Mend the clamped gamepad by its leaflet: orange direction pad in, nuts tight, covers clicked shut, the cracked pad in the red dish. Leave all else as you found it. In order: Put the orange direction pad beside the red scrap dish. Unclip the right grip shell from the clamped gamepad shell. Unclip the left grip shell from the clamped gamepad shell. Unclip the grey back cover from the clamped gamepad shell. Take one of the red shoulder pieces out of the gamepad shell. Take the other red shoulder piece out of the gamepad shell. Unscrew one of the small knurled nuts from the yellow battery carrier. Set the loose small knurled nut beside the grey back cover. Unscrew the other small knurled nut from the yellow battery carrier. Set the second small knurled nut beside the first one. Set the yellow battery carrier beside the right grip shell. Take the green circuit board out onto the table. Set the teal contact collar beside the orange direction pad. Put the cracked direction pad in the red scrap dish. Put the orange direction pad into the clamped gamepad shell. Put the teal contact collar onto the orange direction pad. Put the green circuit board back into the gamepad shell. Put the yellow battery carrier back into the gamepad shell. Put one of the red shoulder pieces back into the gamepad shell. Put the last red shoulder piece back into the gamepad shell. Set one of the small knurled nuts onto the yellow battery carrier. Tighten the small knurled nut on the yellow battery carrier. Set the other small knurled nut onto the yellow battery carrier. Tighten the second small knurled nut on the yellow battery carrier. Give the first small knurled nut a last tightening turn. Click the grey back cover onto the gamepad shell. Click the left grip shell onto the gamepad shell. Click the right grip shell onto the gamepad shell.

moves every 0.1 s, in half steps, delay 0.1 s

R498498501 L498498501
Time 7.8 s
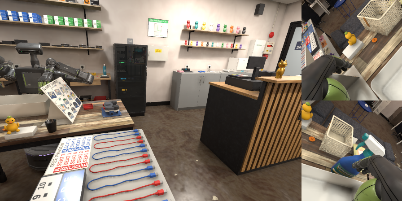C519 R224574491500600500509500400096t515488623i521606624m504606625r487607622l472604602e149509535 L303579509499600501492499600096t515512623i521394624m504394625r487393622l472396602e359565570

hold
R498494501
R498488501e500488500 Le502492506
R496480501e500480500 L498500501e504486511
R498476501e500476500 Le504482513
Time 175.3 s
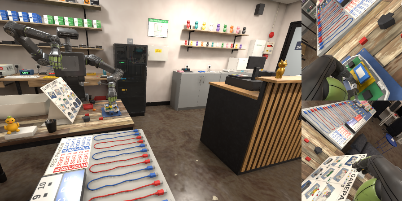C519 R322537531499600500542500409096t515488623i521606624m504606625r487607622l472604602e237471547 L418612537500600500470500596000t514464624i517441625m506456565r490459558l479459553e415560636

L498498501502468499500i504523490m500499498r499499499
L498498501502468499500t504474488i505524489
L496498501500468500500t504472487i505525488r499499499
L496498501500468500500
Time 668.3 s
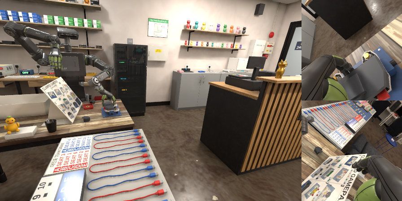C519 R322537531499600500542500409096t515488623i521606624m504606625r487607622l472604602e237471547 L415612532497600502407498462067t515496624i524414626m506414626r489457555l478458550e401547595

L498506501t505444483i498529495m499528492r500500501
L498510501t505443483
L498514501i498529495
L499518503t505447485i498527496m500526493
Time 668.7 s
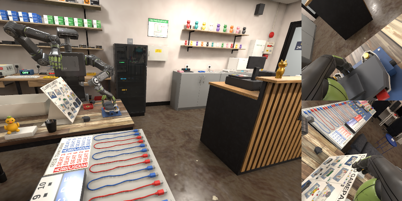C519 R322537531499600500542500409096t515488623i521606624m504606625r487607622l472604602e237471547 L415612532497600502407498462065t515494624i523414625m506414625r490457556l478459551e401548595

L499522503t504452489i498524497m500523495r500500499
L499526503t503460493i499520498m500519496l500499499
L496528501t502469496i499516499m500515497
L497532503t501476498i500513499m500512498
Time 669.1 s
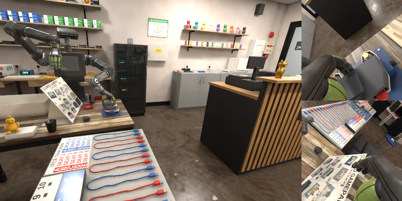C519 R321537532500600500542500409096t515488623i521606624m504606625r487607622l472604602e237471547 L415612532498600501408498462066t515495624i523414625m506414625r490457556l478458551e401548595

L499536503t501479499i500512500m500512499
L499536503503502501500t502472497i499515499m500515498
Lt503459493i499521498m500520497l501500501
Lt505446485i498528496m499527494
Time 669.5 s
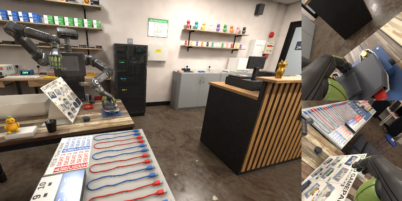C519 R322537531499600500542500409096t515488623i521606624m504606625r487607622l472604602e237471547 L415614532498600502407498462066t514495624i523414625m506414624r490457556l478458550e400549595

L497520503t506444484i498529495m499528493
hold
L497514503t505447485i498528496m500527494e499496498
L497508503t505451488i499526497m500524495e500496500
L497502503t504458492i499522498m500521497
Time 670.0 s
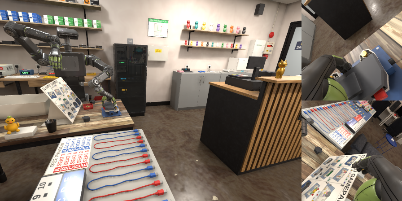C519 R322537531499600500542500409096t515488623i521606624m504606625r487607622l472604602e237471547 L415614531497600502407498462065t514494624i523414625m506414625r490457556l478458551e400548595

L497498503t503466495i499518498m500517497l500500499
L497496503t502473497i499515499m500514498
L497494503t501477498i499513499m499513498
Lt501478499i499512500m499512499
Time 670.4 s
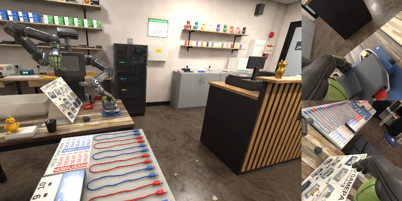C519 R322537531499600500542501409096t515488623i521606624m504606625r487607622l472604602e237471547 L415614532497600502407498463066t515495624i524414625m507414625r490457556l478458550e400548595

Lt501471497i499515499m499515498l500500501
L496494501t502459493i498521498m499520496
Lt504446485i498528496m499527493
Lt504444483i497530495m499529492
L499496503
L499498503t503454489i498524497m499523495
L499500503t501482499i500509500m500509499
Lt500501500i501499500m500499500
Lt500503500i500497500m500497500
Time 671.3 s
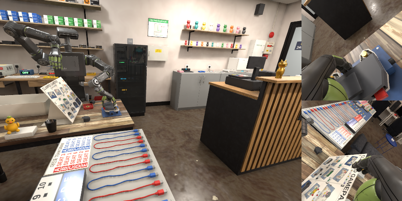C519 R322537531499600500542500409096t515488623i521606624m504606625r487607622l472604602e237471547 L415614532497600502407498463066t515495624i524414625m506414625r490457556l478458551e401548595

Lt500504500i500495500m500495500
Lt500511500i500488500m500488500r500501502l500501501
Lt500509500i500490500m500490500r500502506l501503503
Lt500505500i499494500m500494500r500501505l501503505
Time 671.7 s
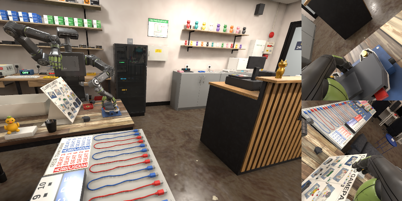C519 R322537531499600500542500409096t515488623i521606624m504606625r487607622l472604602e237471547 L415614532497600502407498463079t515501625i524407626m506407625r490457556l477458551e401548595

Lt500499500i499500500r500501503l501501505
Lr500502504
Ll500499503
hold
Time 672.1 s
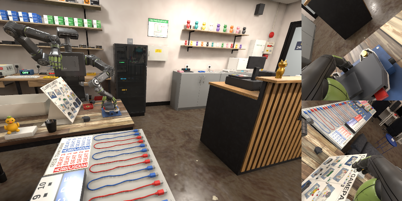C519 R322537531499600500542500409096t515488623i521606624m504606625r487607622l472604602e237471547 L415614532497600502407498463089t515505625i523402626m506401625r490460562l478460557e401548595

Lr500500502
L498494501l501501501
L498482501r500499501
L496470501r500499501
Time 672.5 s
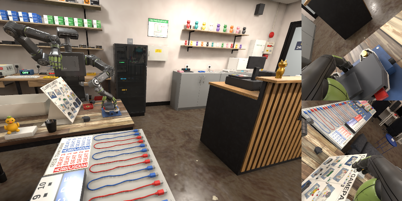C519 R322537531499600500542500409096t515488623i521606624m504606625r487607622l472604602e237471547 L415614532497600502407498463089t515505625i523402626m506401625r490461565l478460559e401548595

L499462503
L499458503
L499458503
L498462501500502500500t500496500i500504500m500505500
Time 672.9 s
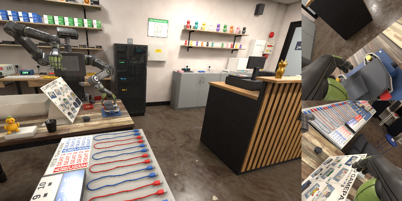C519 R322537531499600500542500409096t515488623i521606624m504606625r487607622l472604602e237471547 L415607532497600502407498463089t515505625i523402626m506401625r490460566l479461559e402545596

L493468492500510500500t500489500i500511500m500512500
L488478483500518500500t500489500i500511500m500512500
L478492472499532498500t500490500i500509500m500505500
L470504462499544498500t500497500m500504500e493494492
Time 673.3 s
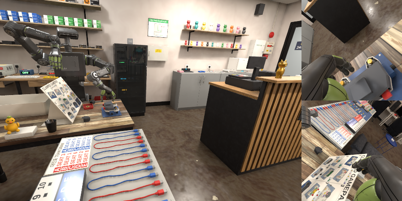C519 R322537531499600500542500409096t515488623i521606624m504606625r487607622l472604602e237471547 L414601530497600502405498469070t515496625i523411626m506411625r490460566l479461559e403542596

L466512455500552500500t500497500e492494490
L464514449498558501500t500491500i500504500m500506500r500500499
L461518448498560501500t500499500i500501500m500501500r500499500
L461518448498560501500t500490499i500506499m500506499r500500499l500500499
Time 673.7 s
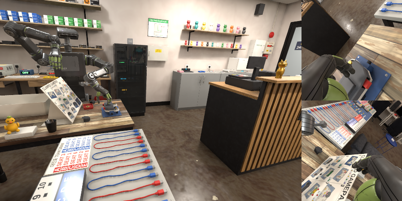C519 R322537531499600500542501409096t515488623i521606624m504606625r487607622l472604602e237471547 L407603520498600503400498507060t515490625i523416626m506416625r490460566l479461559e401541594

L463520447498558501500t500504500i500498500m500499500r500500501l500500501
L464520449498558501500
L464518449498560501500l500500501e487504487
L463518447498560501500
